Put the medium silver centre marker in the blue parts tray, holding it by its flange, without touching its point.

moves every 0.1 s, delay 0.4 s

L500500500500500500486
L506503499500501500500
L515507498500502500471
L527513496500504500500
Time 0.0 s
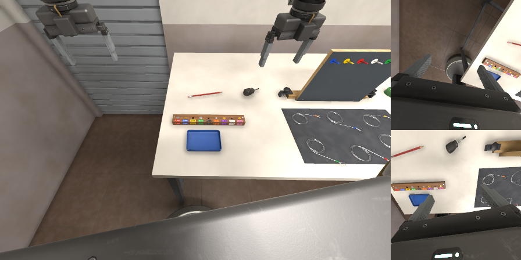C555 R567569363500600500598500518110e604495313 L424563355500600500598500518110e410490292

L536517495500506500474
L543521493500507500500
L547523493500508500485
L550526493500508500500e517510512
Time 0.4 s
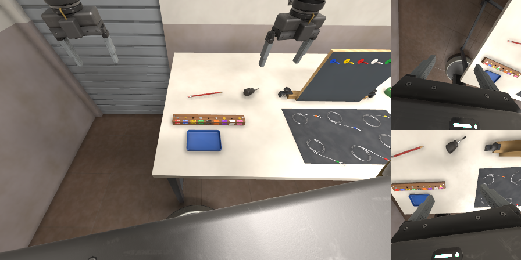C555 R567569363500600500598500518110e604495313 L429565354500600500599500516081e411491293

L549527493500508499485e520510513
L548529493500508499500
L547530493500509499486
L546533494500509500500
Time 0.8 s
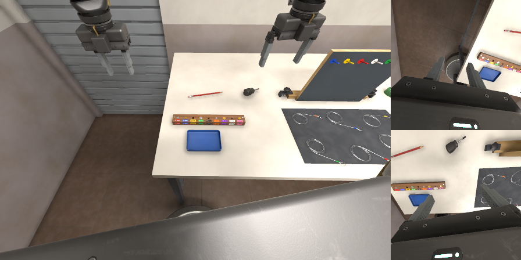C555 R567569363500600500598500518110e604495313 L446574352499600500600501506052e415495298

L544535494500508500495
L541538494500508500500
L537542494500508499500
L528543495500506499500e520525513
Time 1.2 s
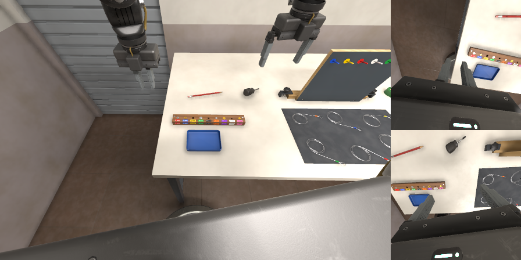C555 R567569363500600500598500518110e604495313 L464586350500600500600500495025e424501303

L520542497e515527513
L512535498501501500500e507528512
L506526499e501525510
L502517499e499517506
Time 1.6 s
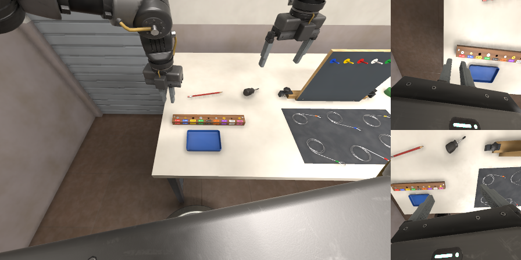C555 R567569363500600500598500518110e604495313 L478601348500600499599500485020e433510309

L500510500
L500505500
L500502500
L500501500
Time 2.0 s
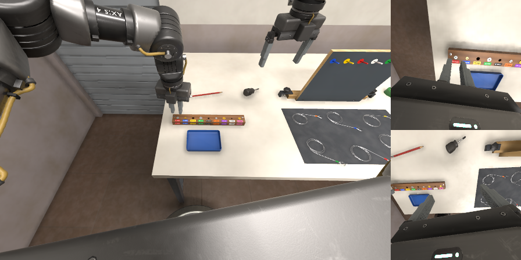C555 R567569363500600500598500518110e604495313 L482612347500600500599500484020e435519313

hold
hold
L500505499
L500510499
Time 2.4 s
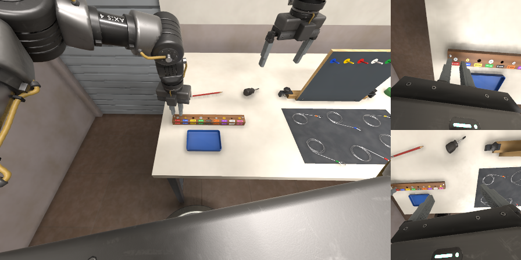C555 R567568363500600500598500518110e604495313 L482614347500600500599500484020e435520313

L500514499
L499513500
L499510500
L500507500
L500504500
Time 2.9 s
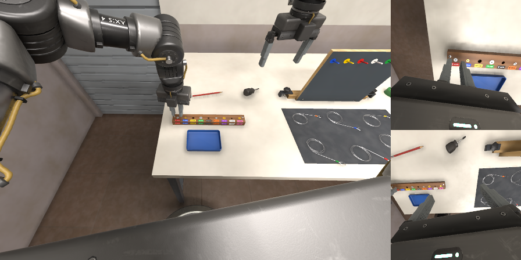C555 R567568363500600500598500518110e604495313 L482616347500600500599500484020e435523314

hold
hold
L500502500500500500480
hold
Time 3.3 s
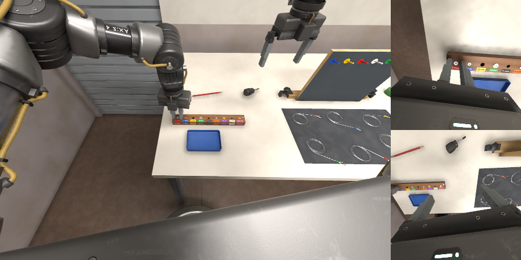C555 R567568363500600500598500518110e604495313 L482620347500600500599500484020e435525315

hold
hold
hold
hold
hold
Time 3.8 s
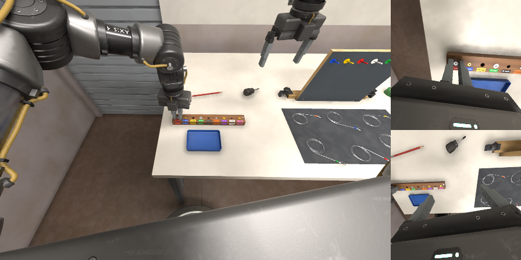C555 R567568363500600500598500518110e604495313 L481620347500600500599500484009e435525315

hold
L500501500
L500500500
L500498500
L500496500
hold
hold
L500499500
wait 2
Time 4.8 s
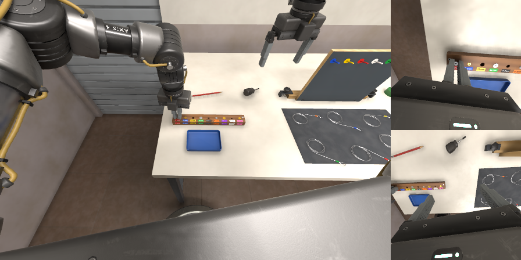C555 R567568363500600500598500518110e604495313 L481619347500600500599500484009e435524315

L500487500
L501476498
L510473490500504500500
L520481479499508500500e511482494
L532490469499513500500
L538497463500515500500
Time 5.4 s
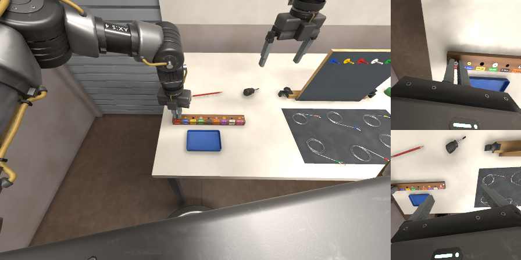C555 R567568363500600500598500518110e604495313 L482616347500600500599500484009e434521314

L543506460500517500500
L542513460500517500500
L535521466499515500500
L526525475500511500500e521523504
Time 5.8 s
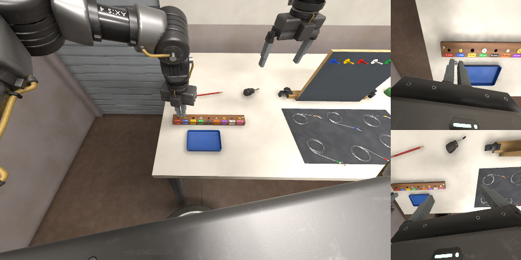C555 R567569363500600500598500518110e604495313 L490610339500600500596500473009e440516312

L515524485500507500500e512523505
L508520492500503499500
L502513497
L501509498
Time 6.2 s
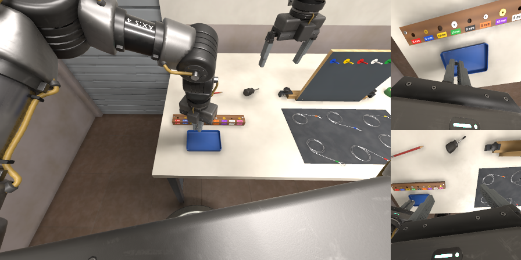C555 R567569363500600500598500518110e604495313 L505615326500600500588500453009e451521313

hold
hold
hold
L500501500500500500513
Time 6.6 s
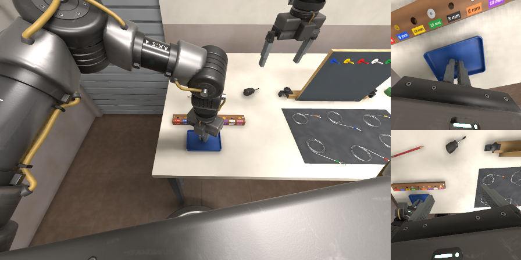C555 R567568363500600500598500518110e604495313 L508622322500600500587500450009e453526314

hold
hold
hold
L500495500500500500508
L500486500
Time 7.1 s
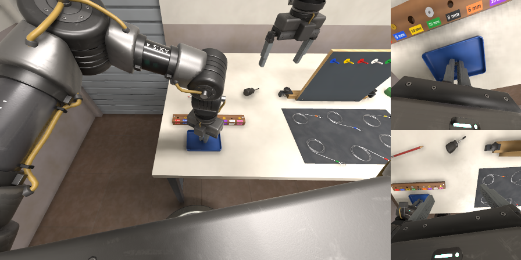C555 R567568363500600500598500518110e604495313 L508622322500600500587500450011e453527314

L500473500500500500520
L499459500
L499451500500500500516
L500450500
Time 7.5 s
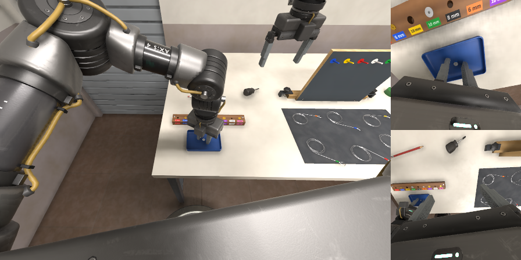C555 R567568363500600500598500518110e604495313 L508622322500600500587500450030e453526313

L500462499e499472489
L500480500
hold
hold
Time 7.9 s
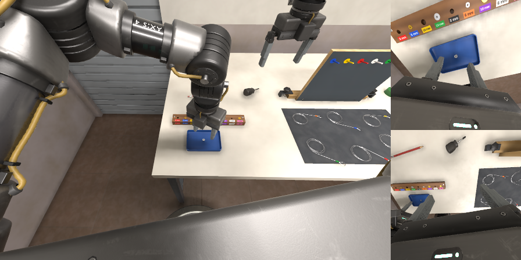C555 R567568363500600500598500518110e604495313 L508606323500600500587500450060e450515310

hold
hold
hold
hold
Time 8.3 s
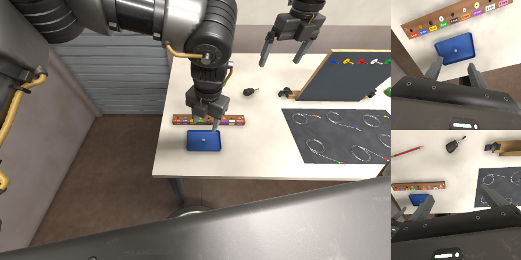C555 R567569363500600500598500518110e604495313 L508599322500600500586500450060e450511309

hold
hold
hold
hold
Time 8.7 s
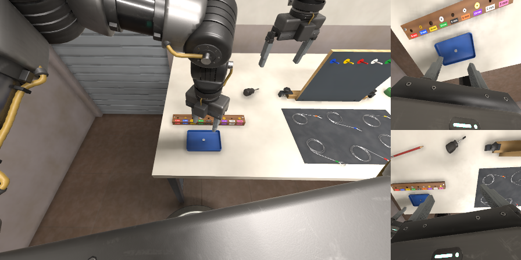C555 R567569363500600500598500518110e604495313 L508599323500600500586500450060e450511309

hold
hold
hold
hold
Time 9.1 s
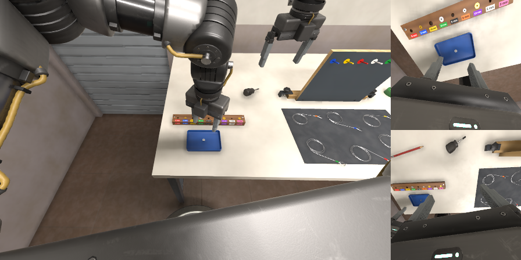C555 R567569363500600500598500518110e604495313 L508599322500600500586500450060e450511309

done
